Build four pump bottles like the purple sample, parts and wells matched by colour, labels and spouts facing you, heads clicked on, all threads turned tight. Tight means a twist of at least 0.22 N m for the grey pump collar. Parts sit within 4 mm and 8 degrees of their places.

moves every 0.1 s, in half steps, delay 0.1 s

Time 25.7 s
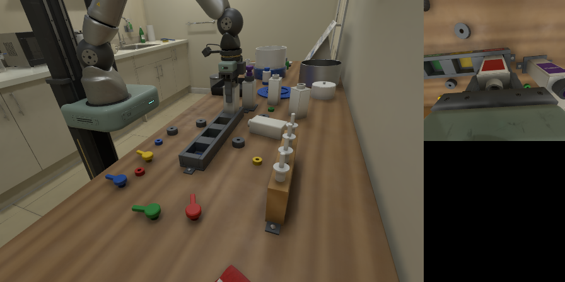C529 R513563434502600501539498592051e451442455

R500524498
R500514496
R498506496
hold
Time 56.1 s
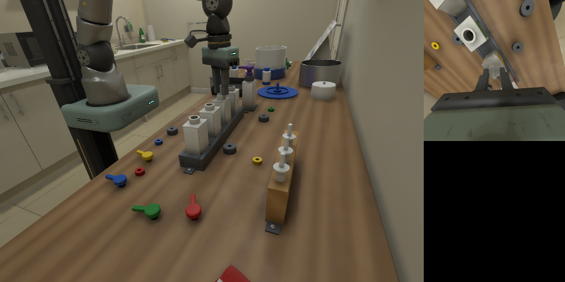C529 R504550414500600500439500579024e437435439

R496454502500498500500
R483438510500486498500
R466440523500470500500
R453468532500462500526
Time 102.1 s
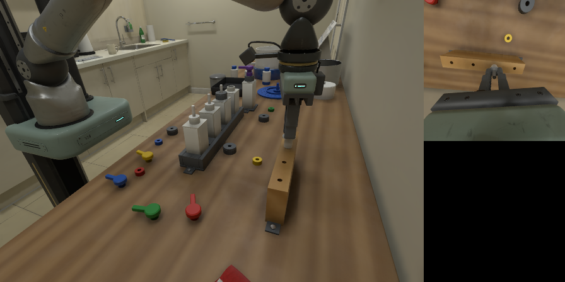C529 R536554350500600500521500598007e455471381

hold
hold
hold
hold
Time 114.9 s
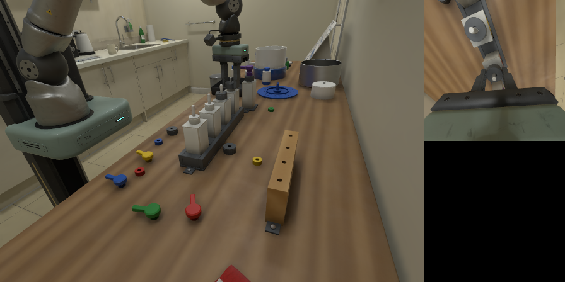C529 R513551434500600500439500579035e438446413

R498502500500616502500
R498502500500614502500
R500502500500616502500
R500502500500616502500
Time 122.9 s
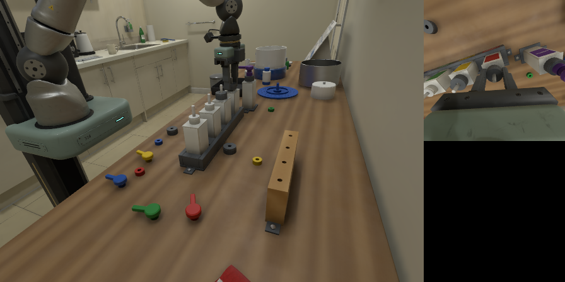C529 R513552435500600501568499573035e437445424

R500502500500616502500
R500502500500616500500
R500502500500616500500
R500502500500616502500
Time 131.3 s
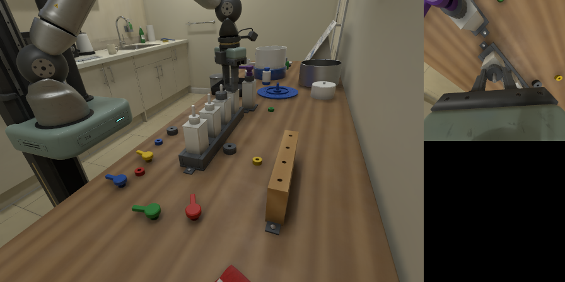C529 R513553435500600500538500408034e434449444

R500500500502528500500
hold
R500500500500504500500
hold
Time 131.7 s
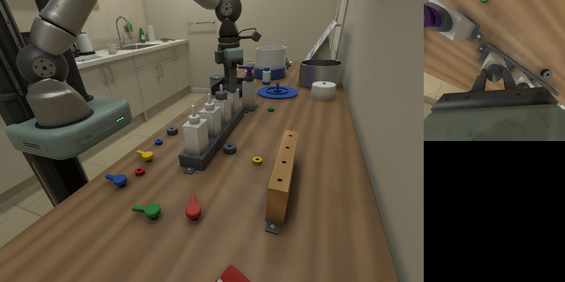C529 R513553435501600501528501404034e434450444

R500500500500504500514
hold
hold
R500480500500500502500
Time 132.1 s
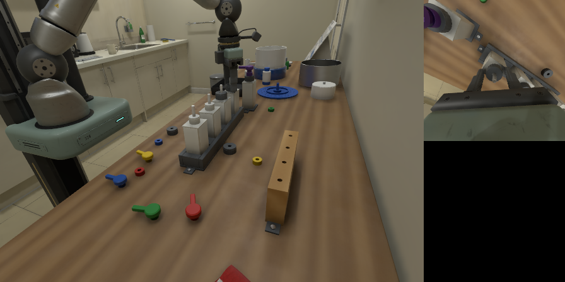C529 R513553435501600501527501404048e434450444

R498450500500498500500
R486446495500478500500
R469462487500452500500
R452484478500424500500
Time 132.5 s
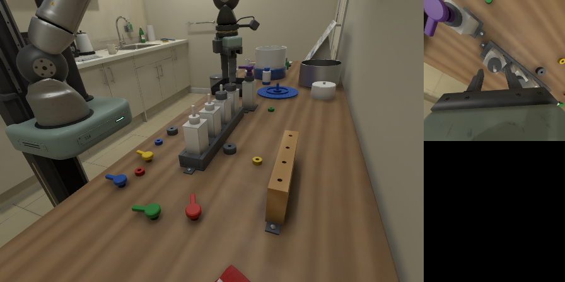C529 R509543433500600501544501410048e428444441

R437496473500400500500
R429504472500386500500
R429508472500384500500
R431522472500388500500
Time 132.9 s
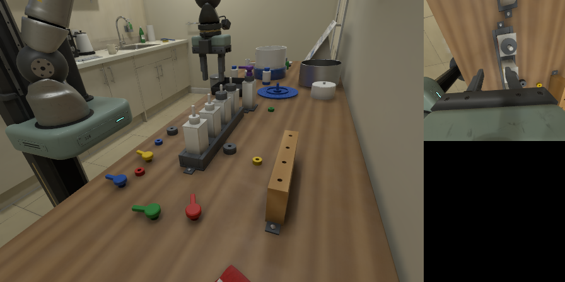C529 R497543428500600501592500460048e421437432

R433540474500392500500
R435550474500394500500
R435554474500394500500
R435554474500394500500
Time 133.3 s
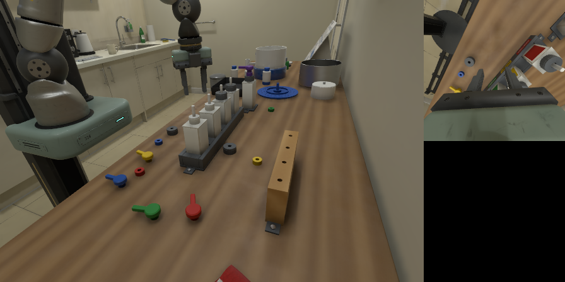C529 R482552422500600501591500541048e415433424

R435554474500396500500
R435556474500396500500
R438556475500398500500
R452554480500422500500
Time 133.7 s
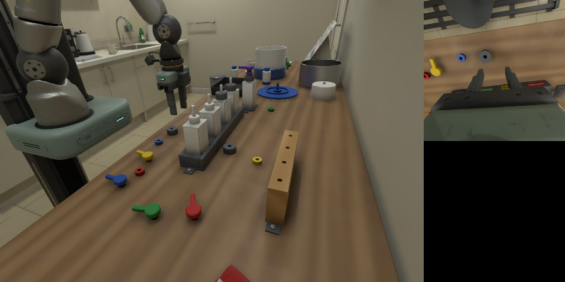C529 R468565416500600501535499594048e415432418

R471552489500454500500
R488538495500478500500
hold
R500502500
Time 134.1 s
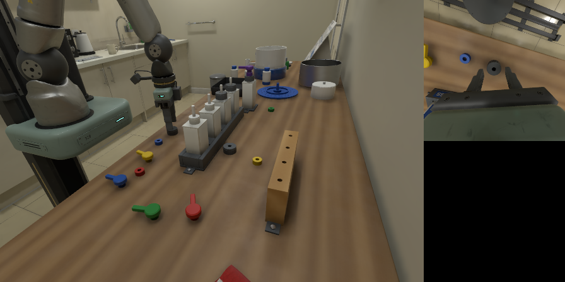C529 R462574414500600501504499600048e421435414

hold
hold
R498508500
R498520500498500500500
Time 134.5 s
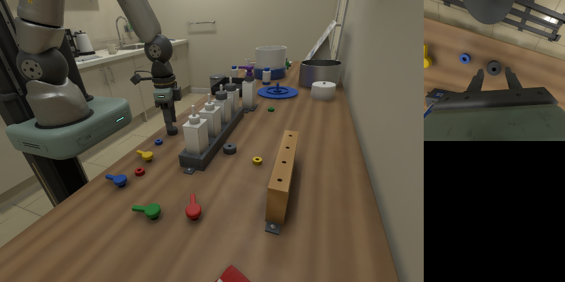C529 R462575414500600501504499600048e422435415

R500528498
R500530500500500500493
R500522500
R500508500500500500490
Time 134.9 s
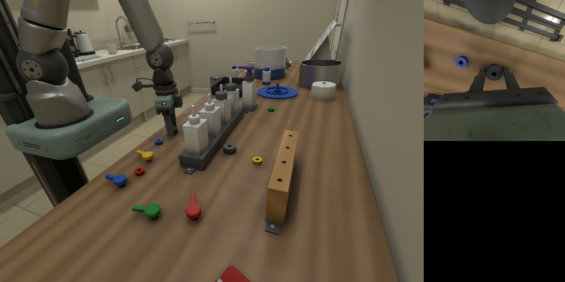C529 R462580414500600500504500600041e426438415

hold
hold
hold
R508472495500488500495
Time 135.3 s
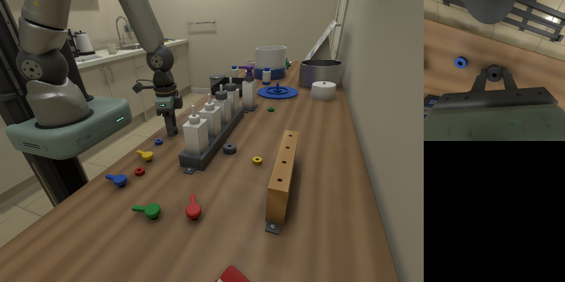C529 R462581414500600500504500600035e427438415

R519444488500472500500
R532424479500448500500
R546416474500428500500
R550412470500422500500
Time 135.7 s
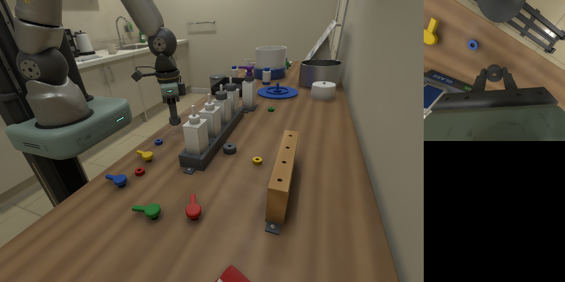C529 R469565410500600500467500594035e416433410

R549412468500420500500
R551412467500418500500
R552414469500418500500e482492496
R553420467500414500500
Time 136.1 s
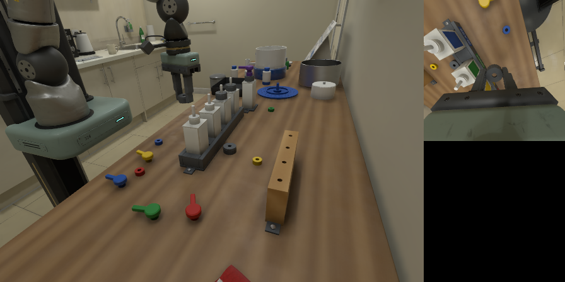C529 R478548404500600500423500564035e410431407

R557432467500410500500
R559454463500408500500
R557478465500410498500
R540506474500434498500
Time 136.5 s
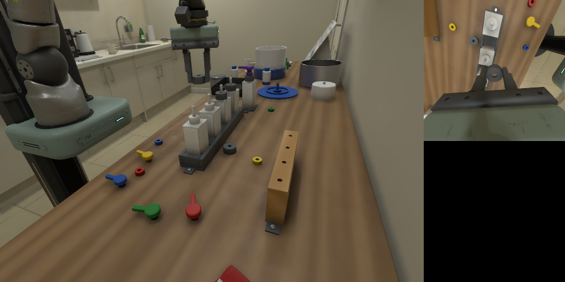C529 R492535395500600500400500493035e414432403

R521526486500464498500
R508522495498486500500
hold
R500500502500500500500
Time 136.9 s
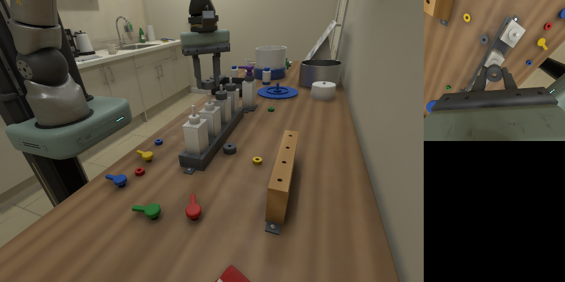C529 R495539393500600499403500476035e418434401

R500500500
hold
hold
hold
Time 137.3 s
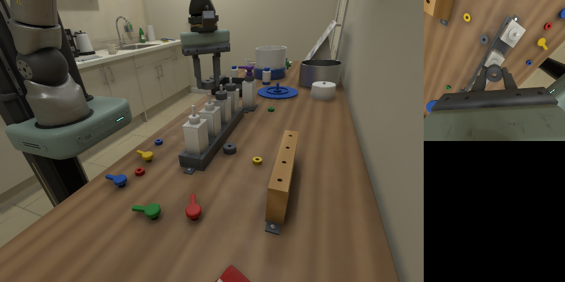C529 R495538393500600500403500476035e418434401

R500516500
R500530500
R500536500500500498500
R498534500
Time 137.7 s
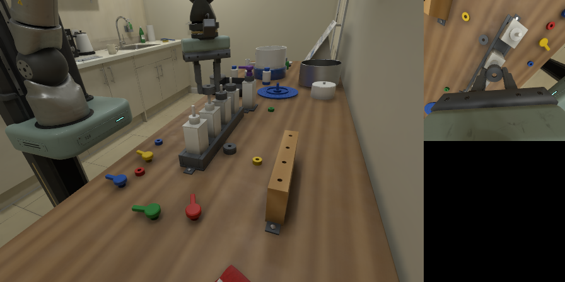C529 R495543393500600500403500477035e419435401

R500534500
R500530500500492500500
R500520500500452500500
R500508500500408500500
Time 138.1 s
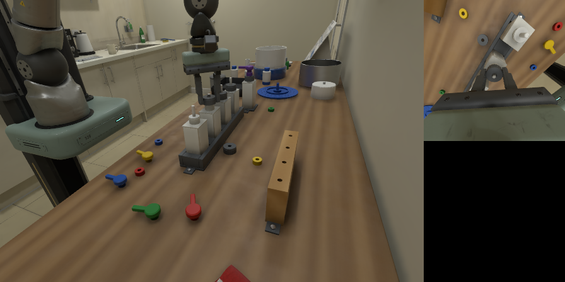C529 R495550393501600500405500469035e422436400

R500504500500390500500
R500500502500386500500
R500500500500386500500
R500502500500394500500e494508458
